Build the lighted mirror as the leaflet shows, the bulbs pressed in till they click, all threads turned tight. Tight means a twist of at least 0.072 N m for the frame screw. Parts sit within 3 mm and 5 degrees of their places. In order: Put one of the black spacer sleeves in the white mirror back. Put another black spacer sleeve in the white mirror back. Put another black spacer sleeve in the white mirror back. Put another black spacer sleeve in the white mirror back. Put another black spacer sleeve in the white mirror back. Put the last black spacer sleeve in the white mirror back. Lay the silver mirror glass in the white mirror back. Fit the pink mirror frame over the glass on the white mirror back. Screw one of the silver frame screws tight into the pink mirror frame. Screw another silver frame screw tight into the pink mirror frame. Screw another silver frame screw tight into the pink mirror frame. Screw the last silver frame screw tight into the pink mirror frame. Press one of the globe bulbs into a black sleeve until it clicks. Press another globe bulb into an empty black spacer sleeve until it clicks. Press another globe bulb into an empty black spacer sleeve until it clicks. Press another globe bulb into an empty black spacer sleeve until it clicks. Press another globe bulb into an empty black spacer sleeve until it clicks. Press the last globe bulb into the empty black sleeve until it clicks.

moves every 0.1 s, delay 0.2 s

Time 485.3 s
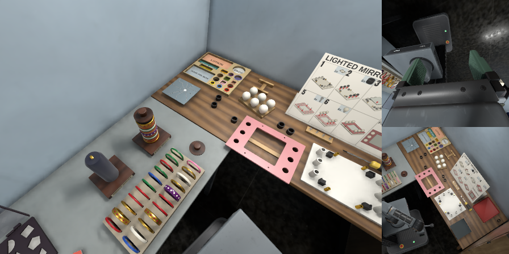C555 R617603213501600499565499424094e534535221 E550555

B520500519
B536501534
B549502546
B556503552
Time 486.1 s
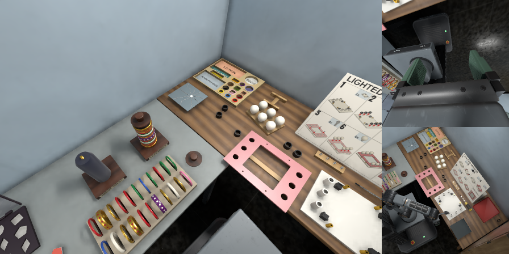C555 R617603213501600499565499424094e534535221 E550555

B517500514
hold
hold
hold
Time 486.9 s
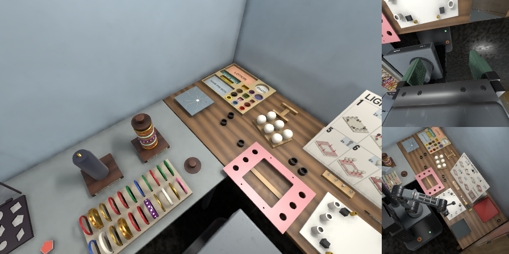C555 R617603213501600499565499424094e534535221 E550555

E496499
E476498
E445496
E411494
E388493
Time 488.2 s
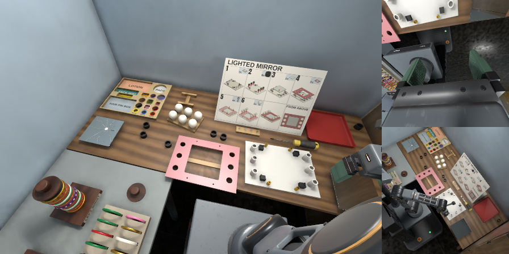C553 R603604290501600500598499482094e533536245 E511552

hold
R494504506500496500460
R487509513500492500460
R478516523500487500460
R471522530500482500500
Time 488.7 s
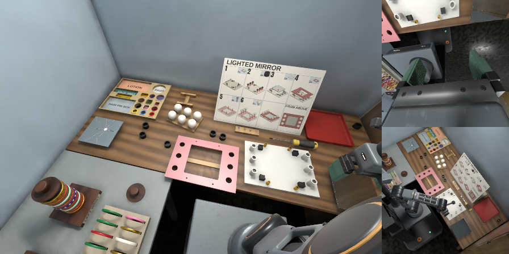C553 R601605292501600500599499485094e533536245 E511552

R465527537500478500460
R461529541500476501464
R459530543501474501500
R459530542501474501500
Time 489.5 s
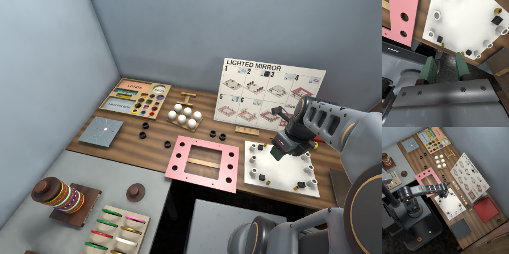C553 R571627323501600500588499547041e545535252 E511552

R460530543500474501500
R459530543501475501500
R459530543501475501500
R460530543501474501500
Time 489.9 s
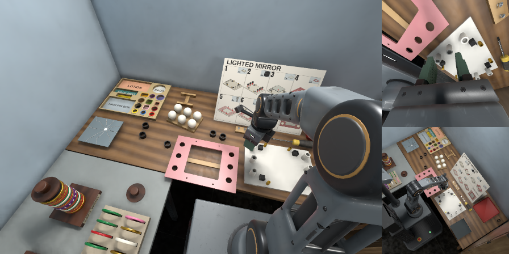C553 R554640340501600499565500576041e548537272 E511552

R463529540501476501500
R467527536501479501500
R479523523500486500500
R490520512500493500500
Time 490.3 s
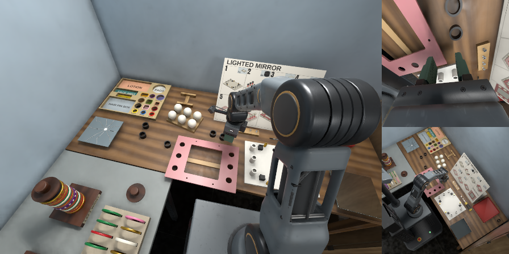C553 R538652357500600500535500594041e543545292 E511552

R497512504
hold
hold
R501500500
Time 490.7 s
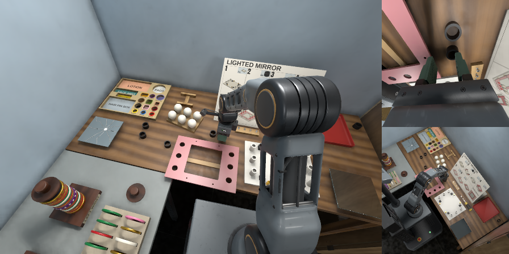C553 R534659362500600500526500597041e540551300 E511552

hold
hold
hold
R501500500
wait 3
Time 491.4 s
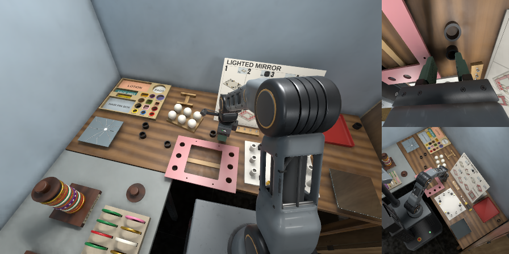C553 R534659362500600500526500596041e540551300 E511552

R501504504
R503510507
R504516509
R504518508501499500500
R502517505
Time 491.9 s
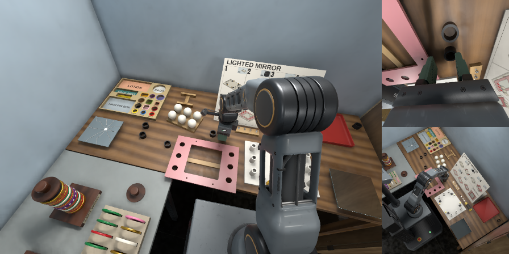C553 R535660363500600500526500596041e540552302 E511552

R501514502
R500508501
hold
hold
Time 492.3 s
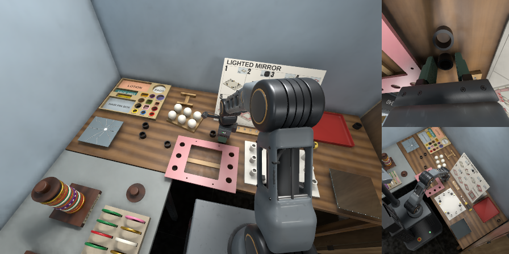C553 R536667366500600500525500597041e540556307 E511552

R500499500500500500485
hold
R500500500
hold
hold
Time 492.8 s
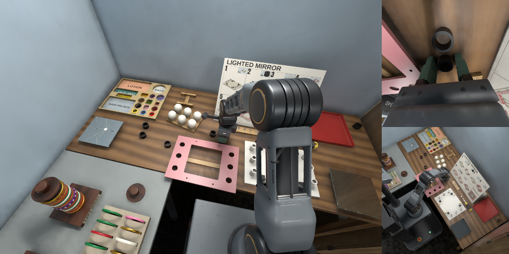C553 R536668366500600500525500597040e540557307 E511552

hold
hold
R500500500500500500494
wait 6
R500491500
R503482499
R515475491
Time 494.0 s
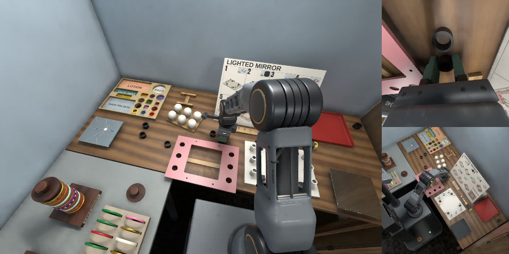C553 R535668366500600500525500597029e540557307 E511552

R530475483
R543477475500501501500
R550480471
R551482471
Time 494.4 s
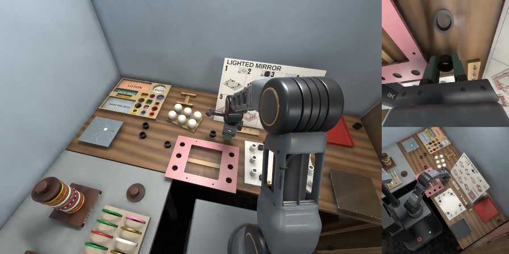C553 R542659362500600501525499597029e544551301 E511552

R545486474
R531497482
R516508490
R506510497
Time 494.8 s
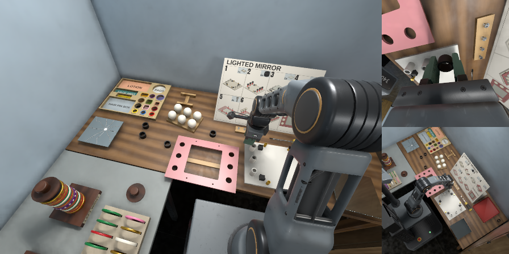C553 R562652351499600501526499597029e551544290 E511552

hold
hold
hold
hold
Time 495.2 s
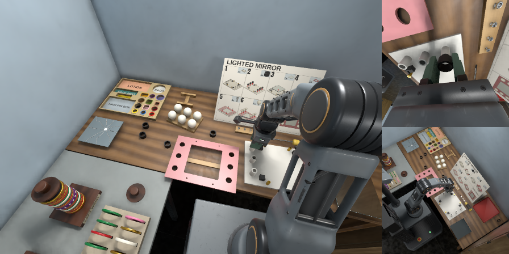C553 R566654348499600500526500597029e553544290 E511552

hold
R500501500
R500503500
R501505500
R501505500
R500504500
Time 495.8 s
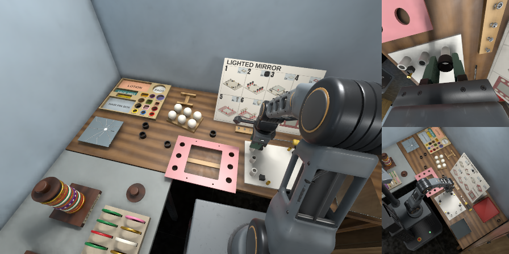C553 R566655348500600501526500597029e553545290 E511552

R500503499
R500503499
R500504500
R500505501
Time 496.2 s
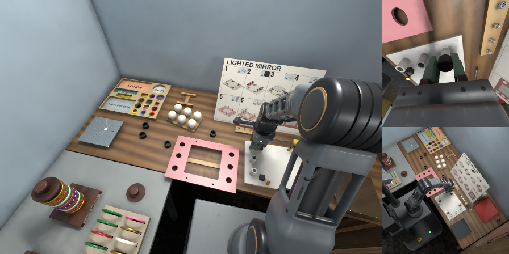C553 R566657348500600500526500597029e554545291 E511552

R500505500
R500505500
R500506500
R500506500
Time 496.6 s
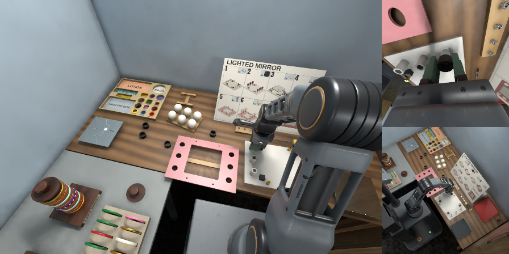C553 R566659348500600501526500597029e554546292 E511552

R500505500
R500505500
R500506500
R500506500
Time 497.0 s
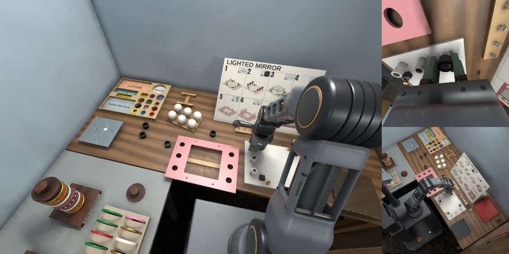C553 R566661348499600501526500597029e554547294 E511552

R500505500
R500505500
R500505500
R500505500
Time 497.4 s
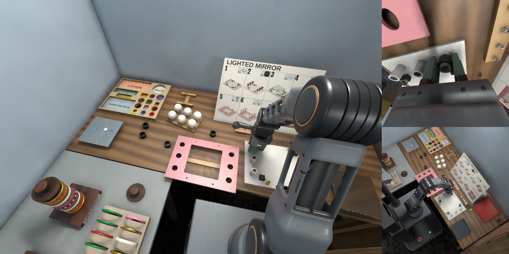C553 R566663348499600500526500597029e555548296 E511552

R500504500
hold
hold
R500500500500500500510
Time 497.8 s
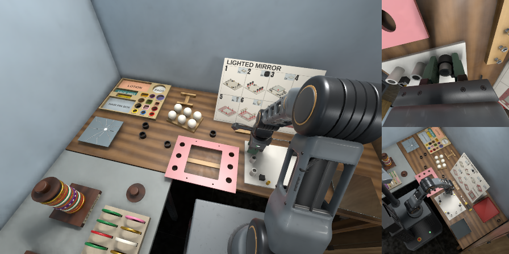C553 R566665348500600501526500597029e555549297 E511552

R500500500500500500509
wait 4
R500499500
R500492500
R500483500
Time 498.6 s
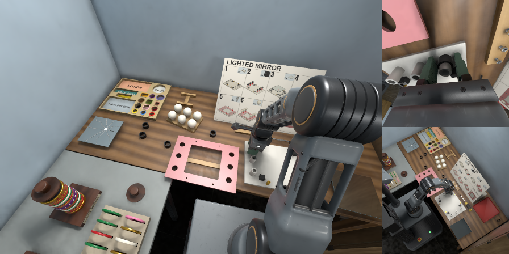C553 R566665348500600501526500597038e555549297 E511552

R499475500500500500503
R495471503
R481472511
R465477519
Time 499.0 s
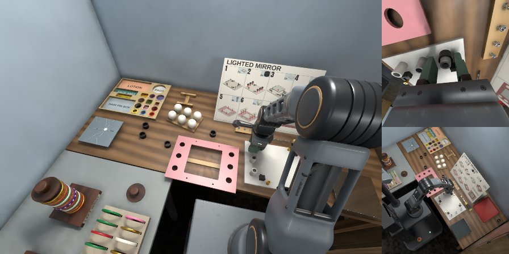C553 R566659348500600501526500597038e554546293 E511552

R453485525499500500500
R447492528
R446501529
R447507528500500500500
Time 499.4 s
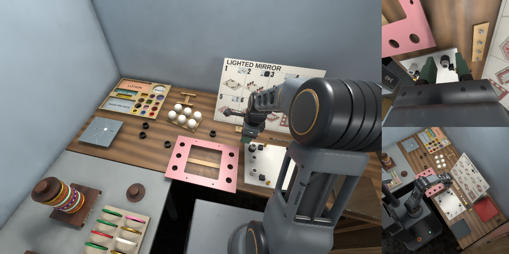C553 R553649355500600500526500597041e548544291 E511552

R453514525
R460519521
R474521514
R488519507
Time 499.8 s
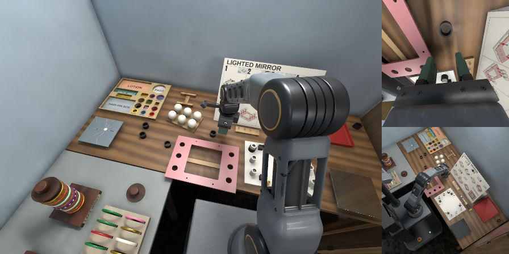C553 R532651366501600500526500597041e539550299 E511552

R497512502
hold
R500501500500500500500
hold
